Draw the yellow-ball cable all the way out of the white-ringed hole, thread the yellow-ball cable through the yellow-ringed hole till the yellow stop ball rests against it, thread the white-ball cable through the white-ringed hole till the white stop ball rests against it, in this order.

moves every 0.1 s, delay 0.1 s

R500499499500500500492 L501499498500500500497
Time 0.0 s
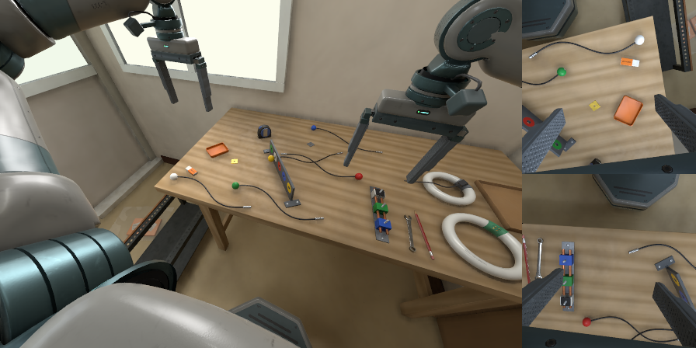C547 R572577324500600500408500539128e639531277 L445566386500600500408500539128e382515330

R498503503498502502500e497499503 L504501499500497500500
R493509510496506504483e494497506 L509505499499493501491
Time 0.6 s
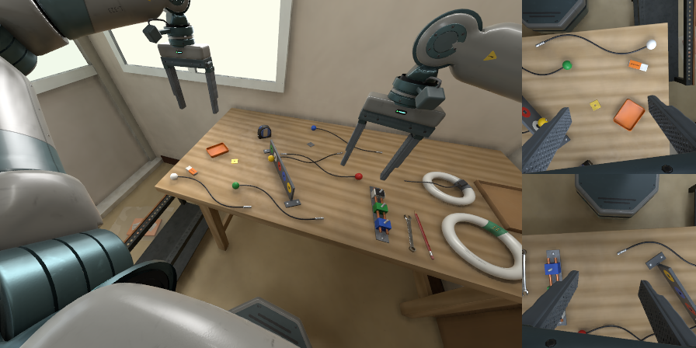C547 R567583332489599490415496552086e637532281 L451570387499600496402500521110e387514333

R468542549486525523500 L548533504491461500500e539499525
R467541548489525524483 L548532503491460499491
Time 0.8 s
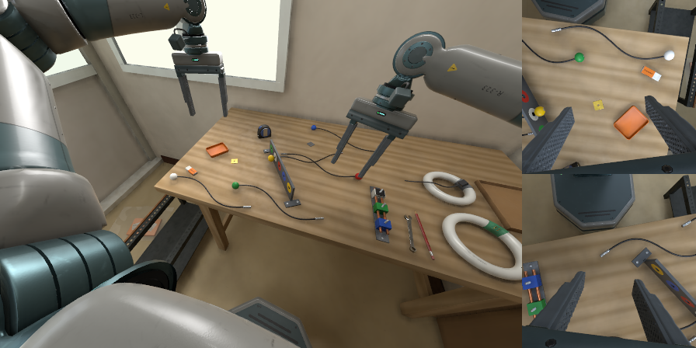C547 R561590340475595483424492564068e633538286 L459576387500599490400500499102e393513337

R467543545491524525500 L548532502491460498500
R467545539493524525483 L548532503492459496492
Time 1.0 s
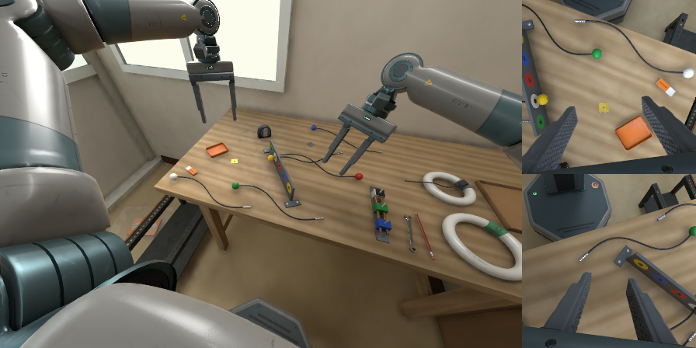C547 R555597348460590481435487575051e630547290 L467581388503599485403500476093e399513341

R466550526495523526500 L549533503492460495500e525512517
R467555512497523526492 L549533503493460494492e518519516
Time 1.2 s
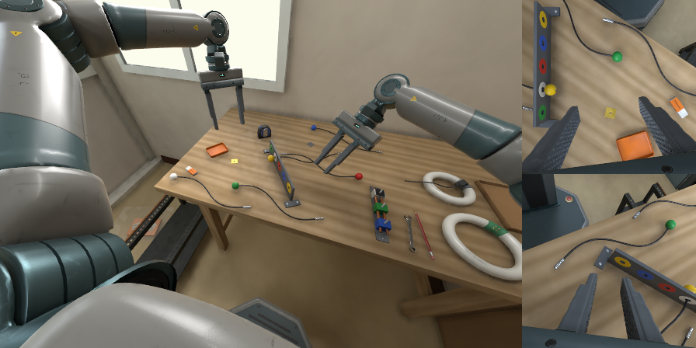C547 R550605354446582483448483584034e628556292 L475587389509598482411499454085e404515344

R471552500499520524500 L549533503493460493500e514523515
R477543495500516519500 L549533503494459493492e509525513
